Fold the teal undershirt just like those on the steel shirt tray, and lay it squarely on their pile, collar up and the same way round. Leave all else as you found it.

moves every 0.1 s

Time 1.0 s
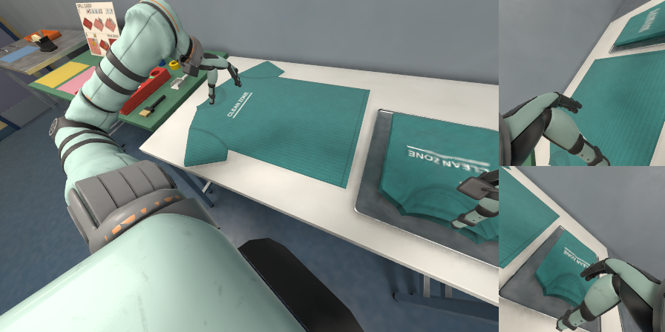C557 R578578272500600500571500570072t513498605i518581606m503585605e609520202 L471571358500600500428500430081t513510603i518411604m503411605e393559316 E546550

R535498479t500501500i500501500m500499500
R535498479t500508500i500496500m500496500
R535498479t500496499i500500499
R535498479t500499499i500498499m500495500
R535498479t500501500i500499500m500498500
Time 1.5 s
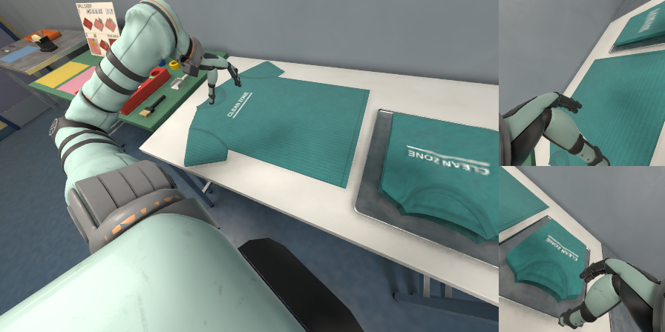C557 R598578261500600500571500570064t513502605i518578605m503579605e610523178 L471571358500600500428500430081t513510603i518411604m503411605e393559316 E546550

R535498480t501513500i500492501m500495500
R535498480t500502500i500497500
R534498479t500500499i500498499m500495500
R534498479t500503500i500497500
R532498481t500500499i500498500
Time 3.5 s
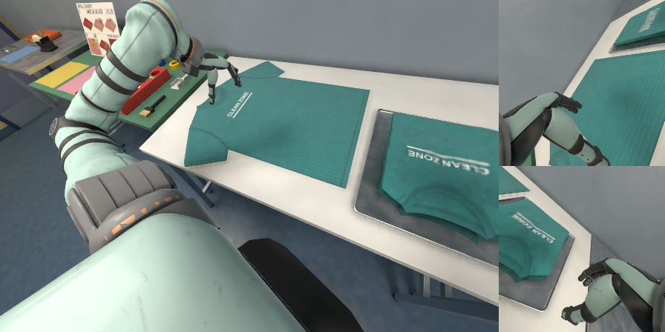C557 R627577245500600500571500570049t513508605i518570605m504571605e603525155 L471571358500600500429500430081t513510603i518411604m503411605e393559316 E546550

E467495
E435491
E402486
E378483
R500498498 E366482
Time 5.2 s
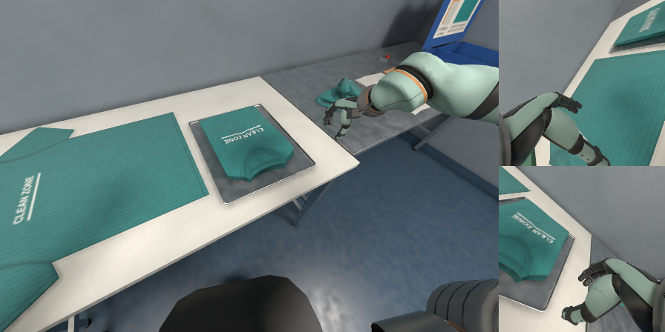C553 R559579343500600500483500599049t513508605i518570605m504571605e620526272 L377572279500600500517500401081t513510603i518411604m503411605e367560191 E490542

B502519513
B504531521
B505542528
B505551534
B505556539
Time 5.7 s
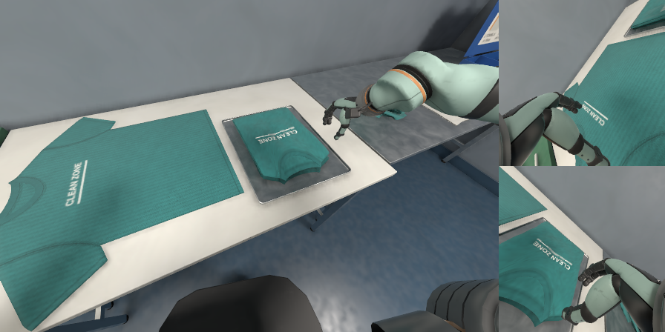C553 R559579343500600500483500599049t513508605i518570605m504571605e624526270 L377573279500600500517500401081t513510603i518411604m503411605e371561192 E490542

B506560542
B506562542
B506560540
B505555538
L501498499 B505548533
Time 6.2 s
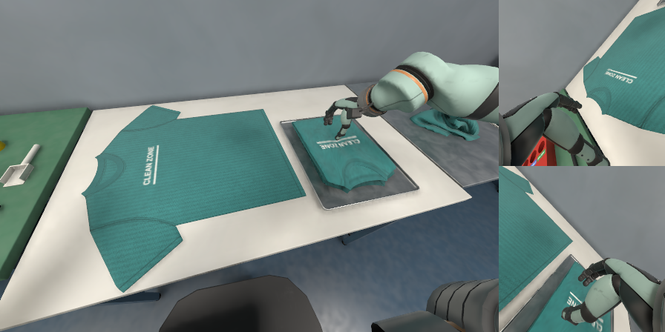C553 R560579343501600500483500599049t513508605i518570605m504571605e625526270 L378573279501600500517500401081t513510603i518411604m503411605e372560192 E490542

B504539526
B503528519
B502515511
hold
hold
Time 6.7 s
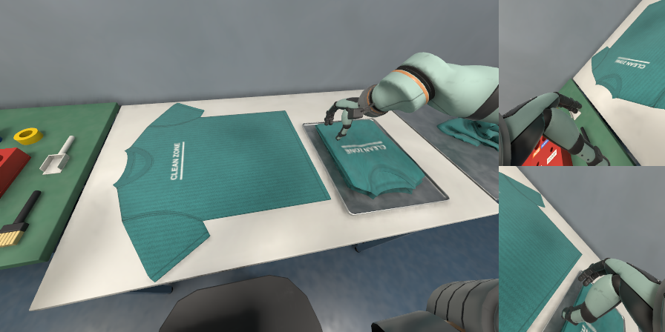C553 R560579343500600500483500599049t513508605i518570605m504571605e621526271 L378572279500600500517500401081t513510603i518411604m503411605e369560191 E490542

hold
R498498499
hold
hold
hold
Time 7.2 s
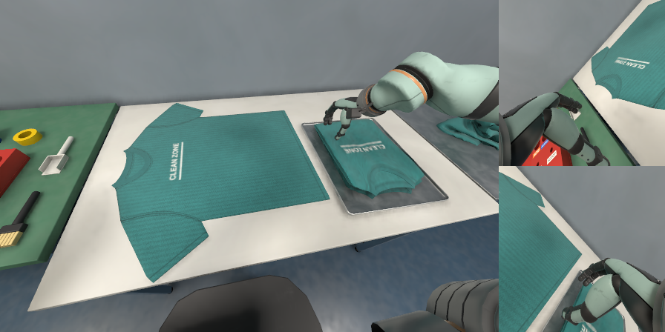C553 R560579343500600500483500599049t513508605i518570605m504571605e620526272 L377573279500600500517500401081t513510603i518411604m503411605e368560191 E490542

hold
hold
R501504500e500508503 L500503500e500498499
R500512500e501519505 L500512500e500501498
R500520500499500500500e502526505 L500519500499500500500e501508498
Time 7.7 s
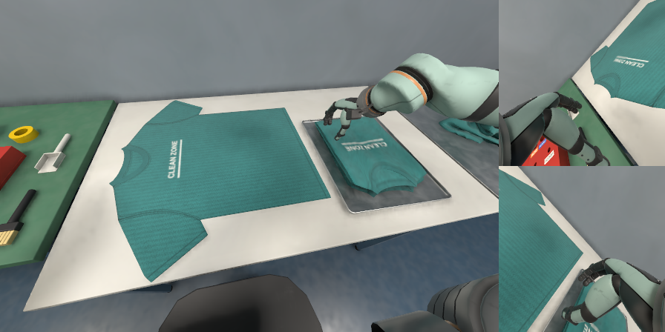C554 R560580342500600500483501599049t513508605i518570605m504571605e621527271 L378573277500600499517499401081t513510603i518411604m503411605e368557188 E490542

R500525501e502529505 L500524501e501513498
R500523500e502529504 L500523501e501518499
R501519499500500500500e501525503 L501519499e502519500
R501518499e501523503 L501518498e501519501
R500517498e501523503 L500517498e501518502
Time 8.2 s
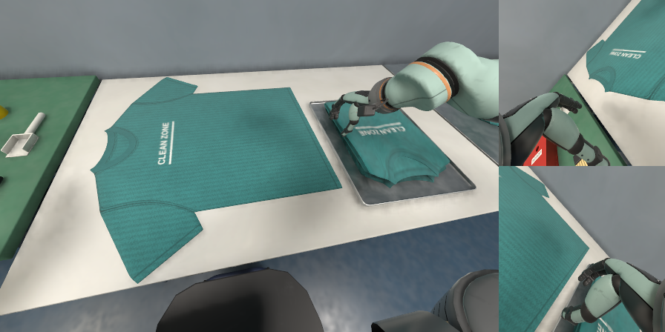C558 R561578334500600499483501599049t513508605i518570605m504571605e623527264 L379571270500600499517499401081t513510603i518411604m503411605e370552179 E490542

R500515498e501521502 L500515499e501516502
R501515499e500520502 L501515499e502516501
R501515499e500520501 L501515498e502517500
R501510498501500500500e500518499 L501512497e503516500
Re500511497 L500504497501500500500e502508499
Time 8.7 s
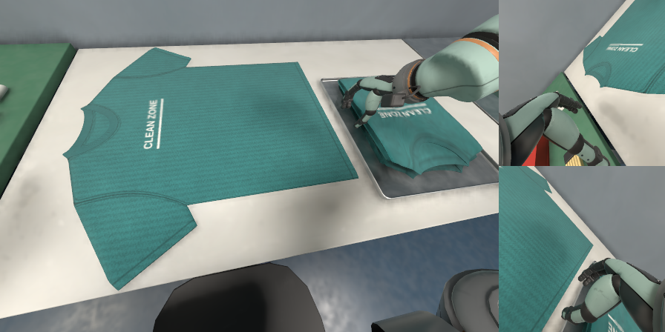C562 R563571324501600500483501599049t513508605i518570605m504571605e625521254 L381564261500600499516499401081t513510603i518411604m503411605e373546170 E490542

R501497497 L500498497e502499499
hold
hold
hold
R500501500
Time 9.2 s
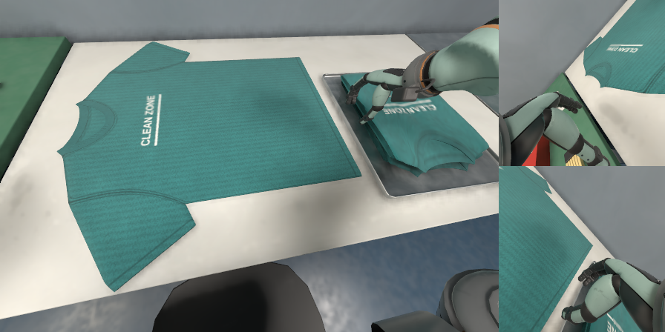C562 R563568323500600500483500599049t513508605i518570605m504571605e625521253 L381562260500600500516500401081t513510603i518411604m503411605e374545169 E490542

E507491
E523472
E538455
E540452
hold
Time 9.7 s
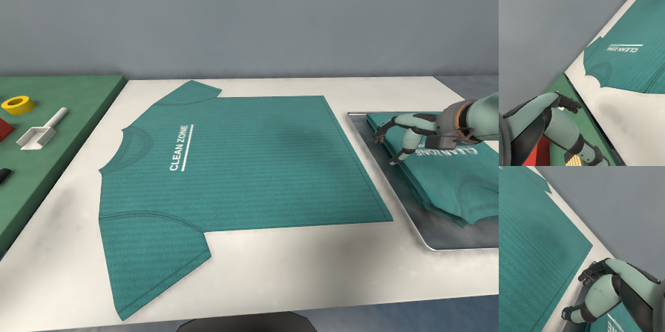C553 R576571311500600500497500600049t513508605i518570605m504571605e627524232 L386565273500600500503500400081t513510603i518411604m503411605e367548184 E498532

hold
hold
hold
hold
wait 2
R500499503 L503499506
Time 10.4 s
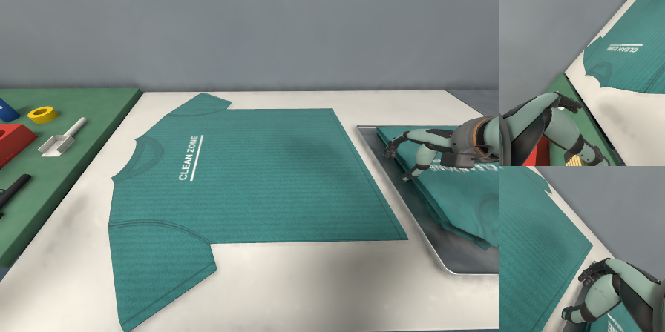C551 R578572309500600500500500600049t513508605i518570605m504571605e627524229 L388565276500600500500500400081t513510603i518411604m503411605e366548187 E500530

R500499508t500499500i500501500 L506499514t500499500
R500499514 L509500521t500495501i500503501m500502500
R499500517m500501500 L511501527t500499501i500502501
R499500520 L513501532
R499499522501500500500t500499500 L515501536t500499500i500501500m500502500
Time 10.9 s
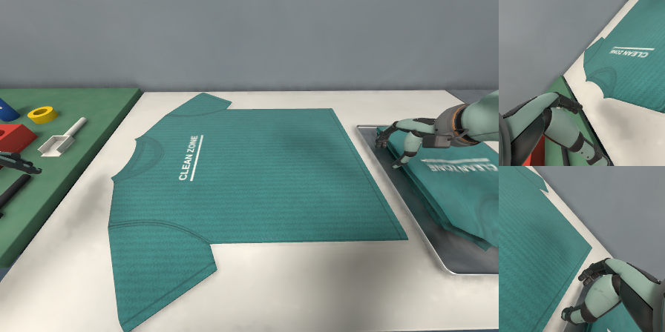C551 R577572318500600499500501600051t513508605i518571605m504571605e627531238 L393566291500600499500499400081t513509604i518414605m503412605e363541200 E500530

R499500523 L515501537t500499500
R499500524i500501500m500501500 L515501538t500498501i500501500m500502500
R499500523 L515502538t500495501i500501500
R499500523t500499500 L515502537t500499500i500497499m500502500
R499501524 L515502537t500497500i500497499m500502500
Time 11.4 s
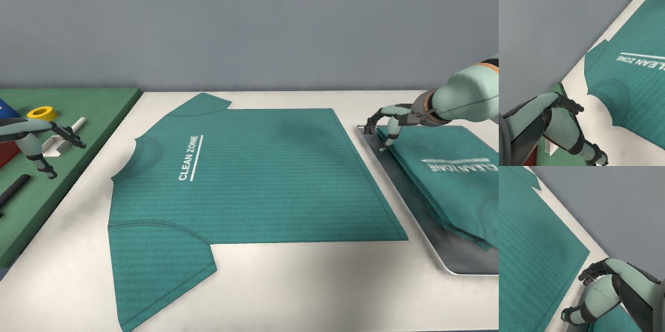C551 R577573332500600499500501600052t513507605i518572605m504572605e624538250 L402568312500600499500499400075t513505605i517419607m504415605e366528221 E500530

R499501524i500501500m500501500 L515503538t500489502i500503500m500505500
R499502523 L515504538t500499500i500499499m500502500
R499502523t500499500i500501500 L515504537t500500499i500497498m500503500
R499501524 L515504537i500494498
R499502524t500499500i500501500m500501500 L514504538t500499499m500503500
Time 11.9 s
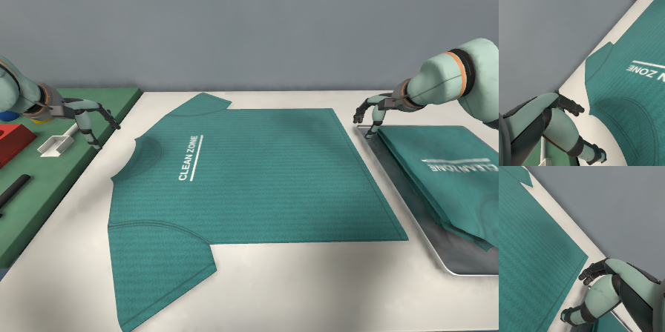C551 R576575346500600499500501600054t513506605i518573605m504573605e619543260 L410571334500600499500499400068t513501604i517421607m504419605e377518241 E500530

R499503524t500499500 L513506538
R499505524t500499500i500501500 L513508537t500498500i501499498m500503500
R498505525e484504518 L513509537t500492501i500497499m500503500e528507536
R499506524t500499500e484501517 L512510536t500498500i500495498
R499506520e485502515 L511510530i500500499e523517529
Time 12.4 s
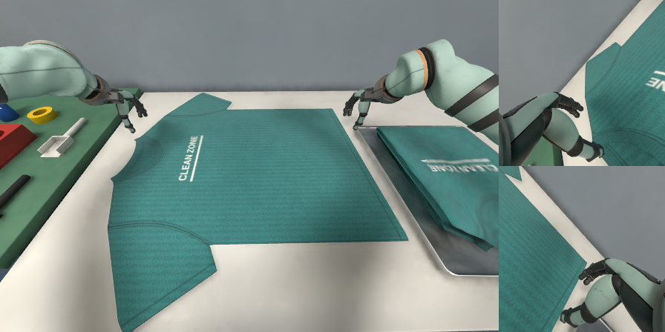C551 R575579360500600499500501600056t513505605i518574605m504574605e611545270 L417577355500600499500499400063t513496605i517417606m504423605e392519260 E500530

R499506516e490503508 L509508521i500503500e509533521
R499506514e488507511 L503504510i500504500e500534511
R499504509501500500500 L497501502i500504500e498519504
hold
hold
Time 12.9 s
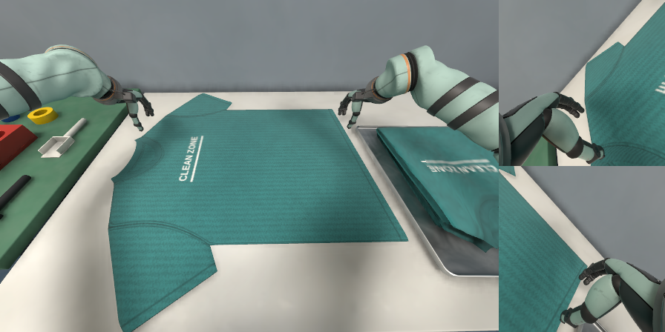C551 R575582365500600500500500600056t513505605i518574605m504574605e606547274 L418579359500600500500500400061t513498604i517423605m504423605e393529266 E500530

R500498499
hold
hold
hold
R500498498 L500497498
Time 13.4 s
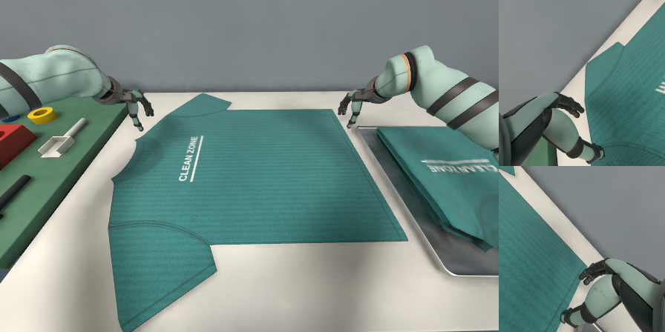C551 R575582366500600500500500600056t513505605i518574605m504574605e606547274 L418579359500600500500500400061t513498604i517423605m504423605e393529266 E500530

R500498498 L500496497
hold
hold
hold
R499495498t500499500i500501500m500501500 L500493496t500498500
R499493497 L500487493t500493500i500504500m500502500
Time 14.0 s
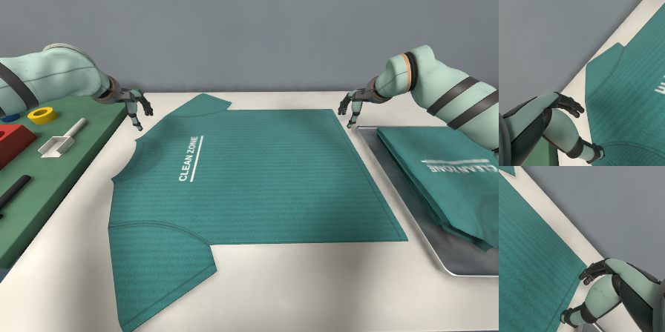C551 R575581365500600500500500600056t513505605i518574605m504574605e606546274 L418578359500600500500500400061t513497604i517423605m504423605e392529265 E500530

R500490495 L501482491t500498500i500501500m500501500e501488497
R500488494 L502478490t500501500i500501500m500501500e502485497
R500487494e498499503 L502474489m500501500e501484494
R500486493e499495501 L502472488e502483493
R500487493 L501473488500499500500e501486493
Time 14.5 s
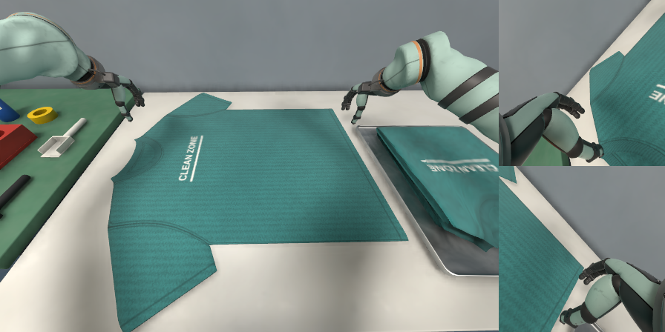C551 R575575363500600500500500600058t513504605i518574605m504574605e608544273 L419566354500600500500500400058t513496604i517425605m504425605e391520260 E500530

R500487494 L501476489e500491494
R499490496 L501482491500500500500
R500492497 L501486494
L501492496
R500497498
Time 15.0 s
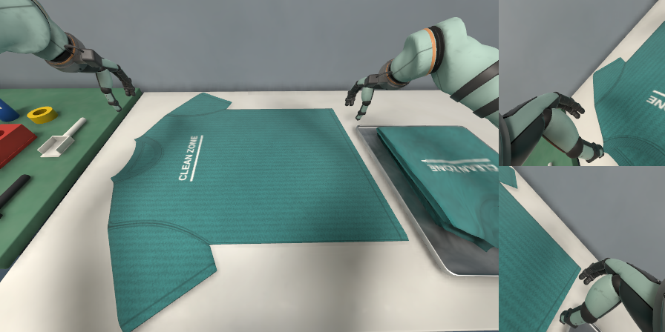C551 R575571361500600500500500600058t513504605i518574605m504574605e609541272 L419557350500600501501501400058t513496604i517425605m504425605e390516257 E500530

hold
R500498499
hold
L498497498
L493492497501499501500
L487485495503497501500
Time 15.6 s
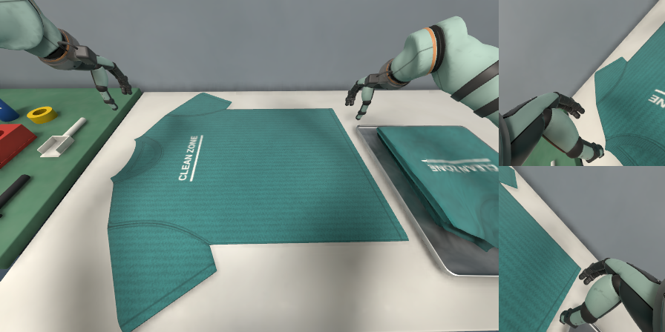C551 R575571361500600500500500600058t513504605i518574605m504574605e608541272 L417555349499600502502502400058t513496604i517425605m504425605e389516256 E500530

L480479493505495501500e494494490
L473475490506494500500e491492484
L468471486506493500500e489492480
L463470482507491499500e486495477
L460471479507490497500e484498473
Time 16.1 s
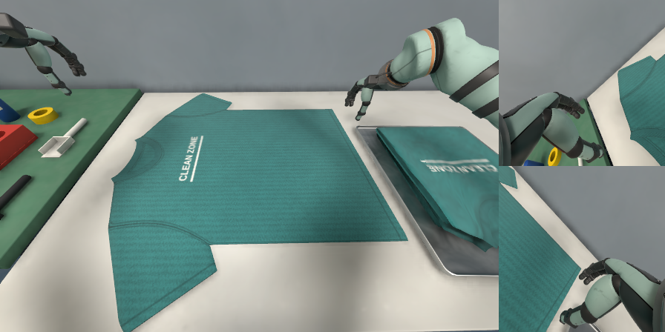C551 R575571361500600500500500600058t513504605i518574605m504574605e608541272 L399541343500599514516514402058t513496604i517425605m504425605e382512245 E500530

L459475476507490495500e482504472
L460481474508490493500e480510471
L464489474507491491500e480516472
L470499476506493489500
L475511479505492486500
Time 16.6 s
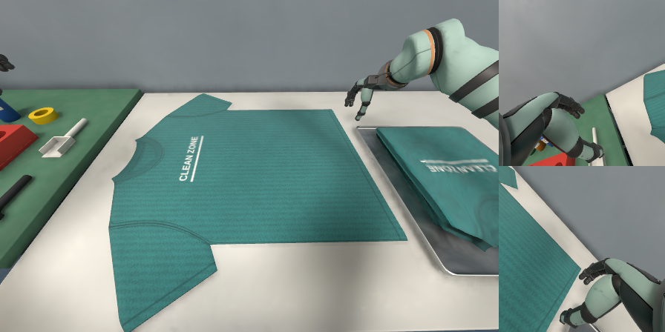C551 R575571361500600500500500600058t513504605i518574605m504574605e609542273 L380536331514595528536522409058t513496604i517425605m504425605e370521228 E500530

L480525483501490484500e483541491
L485538489497489484500e486551502
L491544500495491486500e492554515
Re498503503 L493539512495496491500e500547525
L497534522495501497500e507542535
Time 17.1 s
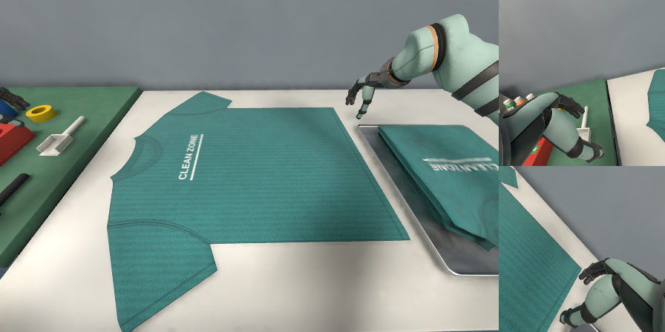C551 R575570361500600500500500600058t513504605i518574605m504574605e609541272 L374556331532591526552506415058t513496604i517425605m504425605e364548230 E500530

L508530529495506501500e514535544
L521527533495510504500e520529550
L533521536495513506500e525520551
L543513537495514508500e529511551
L549504534496515509500e532504550
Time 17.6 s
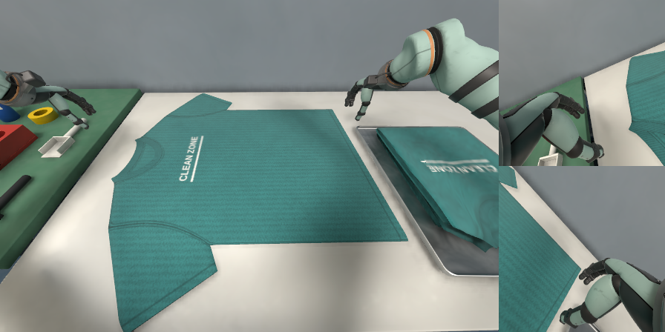C551 R575571361500600500500500600058t513504605i518574605m504574605e609541272 L390570350527596508531499405058t513496604i517425605m504425605e376562256 E500530

L550497530497515510500
L549491525498514512500
L546487520499513512500
L540486515500511510500
L533486511500509509500
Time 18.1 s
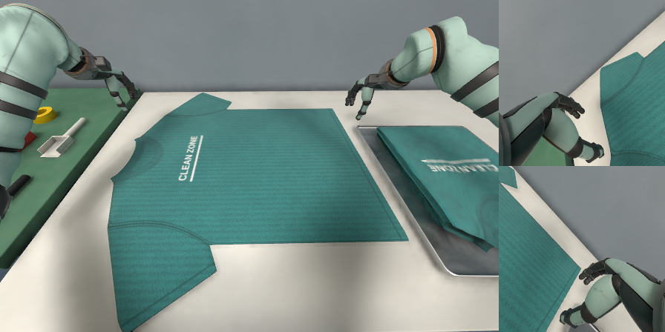C551 R575571361500600500500500600058t513504605i518574605m504574605e608541272 L414565363507600500507499400058t513496604i517425605m504425605e392557276 E500530

L525487508500507507500
L517491504501505505500
L509495501501502503500
hold
L500498499
hold
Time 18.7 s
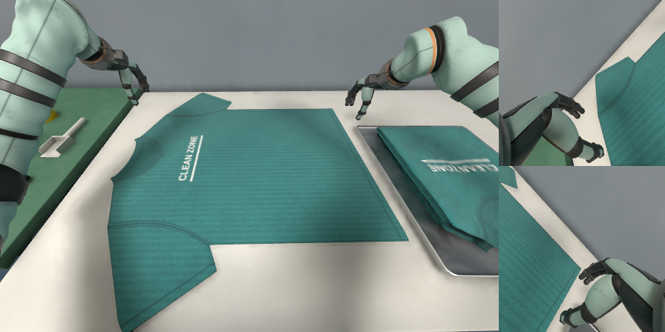C551 R575571361500600500500500600058t513504605i518574605m504574605e609541272 L421562365500600500501500400058t513496604i517425605m504425605e398554281 E500530

hold
hold
R498499499499500502500
R494499498499501505500
R489500498499503509500e497501502
R484501497498505514500e497501503
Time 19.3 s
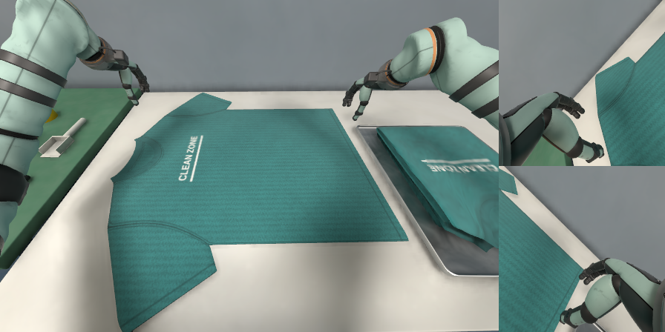C551 R572572361492600499502501600058t513504605i518574605m504574605e608542272 L421563365500600500501500400058t513496604i517425605m504425605e398554281 E500530

R479500496496506519500e497503503
R475499496494508524500e496505505 L500499498
R471496496493511528500e497505503
R467493496491513532500e497506503
R465488495487514537500e497506503
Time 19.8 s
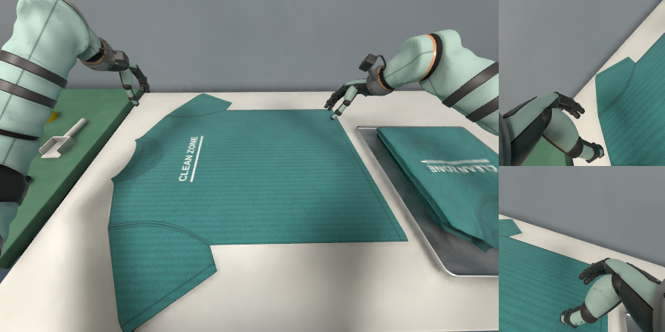C551 R555570359446584493516518597058t513504605i518574605m504574605e608543273 L421563365500600500501500400058t513496604i517425605m504425605e398554281 E500530

R466484496484516541500e497508504
R468478498480519544500e497508503
R471473500475520547500e496508504
R476469503470521550500e496509504
R483467507464521552500e496510504
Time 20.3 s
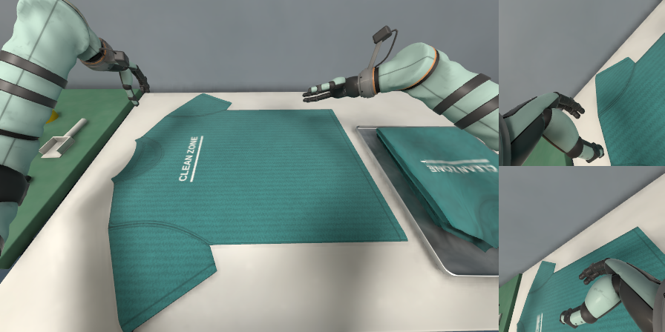C551 R537556360401511502509570571058t513504605i518575605m504574605e608546273 L421563365500600500501500400058t513496604i517425605m504425605e398554281 E500530

R492467512459521555500e496511504
R500469516455520556500e496511503
R506474520452519558500e495510504
R512482523449517560500e494511505
R516492526446515561500e493512506
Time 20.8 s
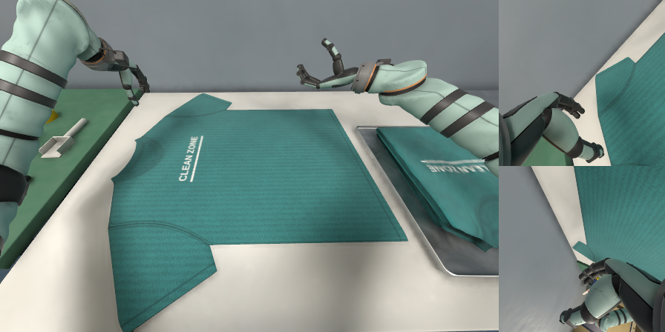C551 R539539372445446563432574504058t513504605i518575605m504575605e606551274 L421563365500600500501500400058t513496604i517425605m504425605e398554281 E500530

R517504526443513562500e492511506
R516516524442511563500e492511506
R511526520442510563500
R505536515441510563500
R499541509442510561500
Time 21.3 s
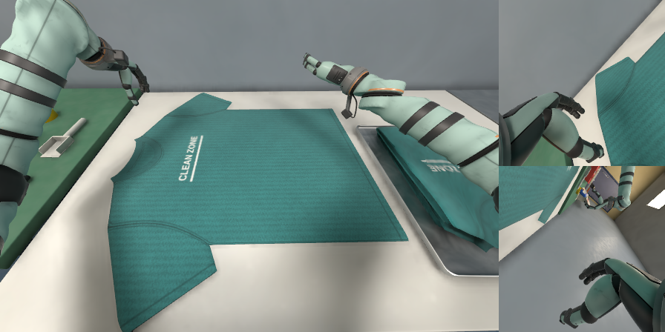C551 R548553386495519598410456504058t513504605i518575605m504575605e603555276 L421562365500600500501500400058t513496604i517425605m504425605e398554280 E500530

R495544503442513558500
R498539498446517548500
R508525495458519530500e492505505
R517512494470518512500e493506504
R523505492476516502500e493504504
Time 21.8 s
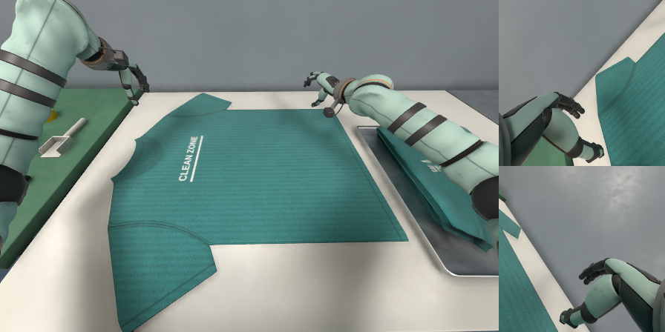C551 R550573385481582555470442576058t513504605i518575605m504575605e600558278 L421562365500600500501500400058t513496604i517425605m504425605e398554280 E500530

R525501489479514499500e494503503
R525500486481512497500e495503503
R524500484483511497500e495503503
R522500483484509497500e495502503
R520498482485508497500e495501503
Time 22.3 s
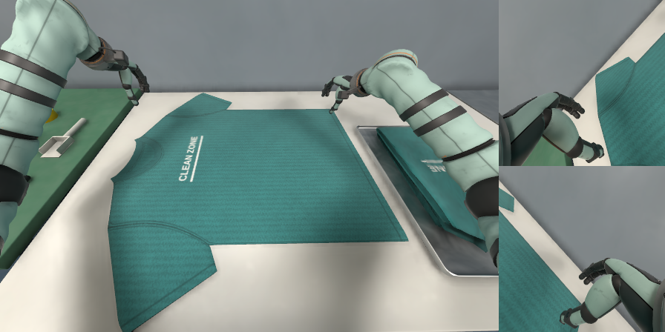C551 R564575377492597525489475596058t513504605i518575605m504575605e599560278 L421562365500600500501500400058t513496604i517425605m504425605e398554280 E500530

R518498482487507497500e495502503
R516498484489505497500e495502503
R515498486490504497500e495501503
R513497487492503497500e495501503
R510497490494502497500e495501503
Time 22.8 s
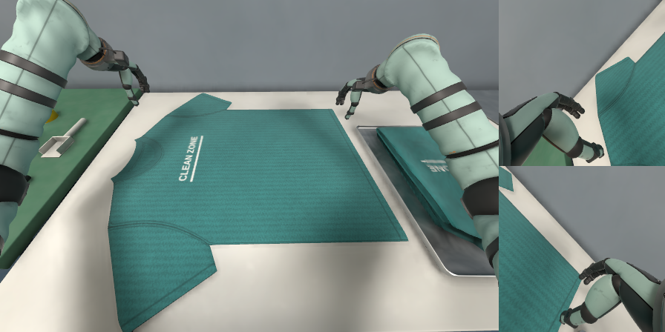C551 R572575368498600505498495600058t513504605i518575605m504575605e599561279 L421563365500600500501500400058t513496604i517425605m504425605e398554281 E500530

R507498492495502498500e496500503
R504498494497501499500e496500503
hold
hold
hold
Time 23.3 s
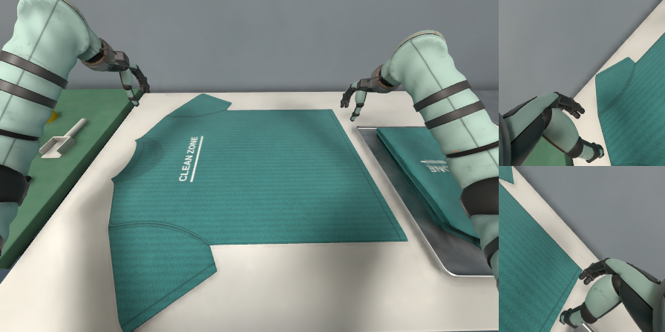C551 R575575366500600500499500600058t513504605i518575605m504575605e599561279 L421563365500600500501500400058t513496604i517425605m504425605e398554281 E500530

R500498499
hold
R500499500 L500501499
R500502501 L500506501
R500505502 L499512503
R501507504 L499517504500501500500
R501509506 L500522505
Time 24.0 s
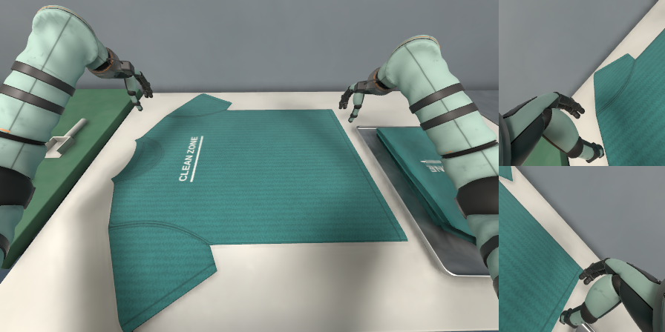C551 R575578368500600500499500600058t513504605i518575605m504575605e597562279 L420568367500600500500500400058t513496604i517425605m504425605e399557281 E500530

R501511507 L500525505
R501513506 L499526505
R501514505 L499528505
R501513504 L500526503
R500513502 L500523501
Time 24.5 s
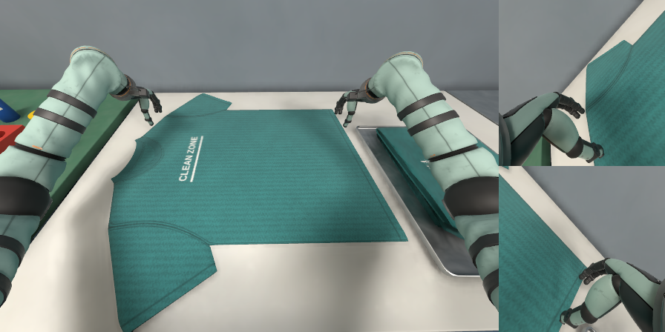C551 R576586372500600500499500600058t513504605i518575605m504575605e595565280 L420584370500600500500500400058t513496604i517425605m504425605e400564280 E500530

R499511500 L500518499
R500509500 L500512499
R500505499 L500507499
R500501499
hold
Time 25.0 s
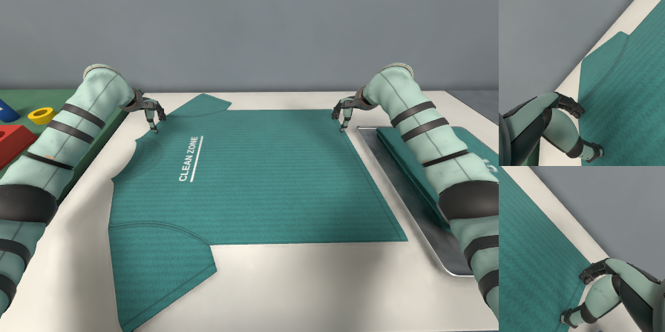C551 R575591373500600500499500600058t513504605i518575605m504575605e594567280 L420591371500600500500500400058t513496604i517425605m504425605e400568279 E500530

R500498498
hold
hold
R499500499 L501500499
R497502499 L502502499
R498503498 L501503498
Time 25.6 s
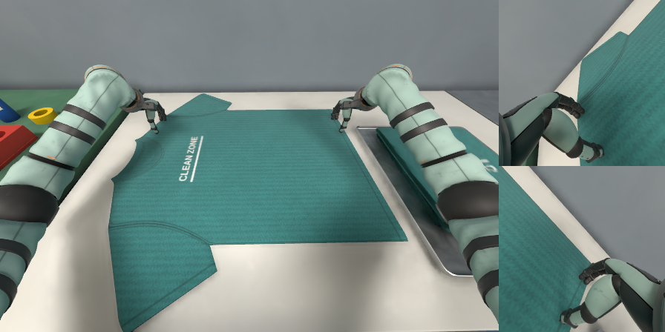C551 R575592373500600500499500600058t513504605i518575605m504575605e594567280 L421592371500600500500500400058t513496604i517425605m504425605e400568279 E500530

R499502498 L500502498
R500501498 L500501498
R500501499
Rm500500501
R500501499 Li501501500
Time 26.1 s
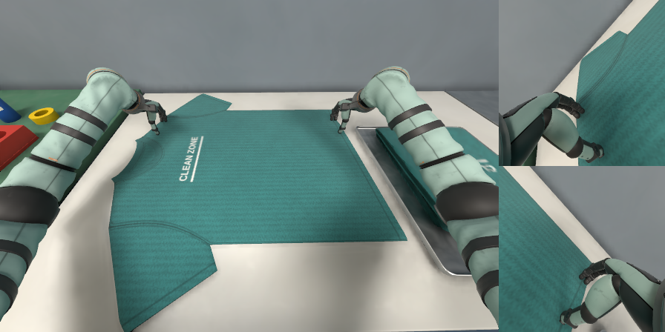C551 R575592373500600501499499600058t513504605i518575605m503575605e594568280 L421593371500600500500500400058t513496604i518425605m504425605e400569279 E500530

Ri500499500m500499501 Lt500499500i501500500
Rt500504500i500497500m500498500 Lt500497500
Rt501513500i500491500m500495500 Lt500490500i500506500m500503500
Rt501522498i500486499m500492499 Lt501482499i500511500m500506500
Rt501520497i500487499m500492499 Lt501481498i500512499m500508499
Rt501514497i500489498m500492499 Lt501481497i500513499m500509499
